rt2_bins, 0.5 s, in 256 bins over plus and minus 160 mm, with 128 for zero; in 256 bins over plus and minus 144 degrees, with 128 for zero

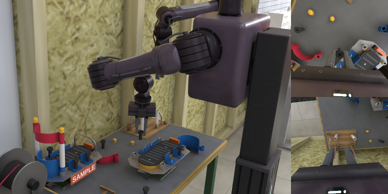R 467 -271 279, 0 0 -100, 0 100 0, 31. L 389 -5 116, 0 0 -100, -85 -52 0, 22. Base. Camera -336 1147 760, 49 -80 -34, -84 -54 5

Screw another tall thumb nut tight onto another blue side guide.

0 128 128 128 128 128 128 182 90 125 139 128 128 148 254 128 128 128
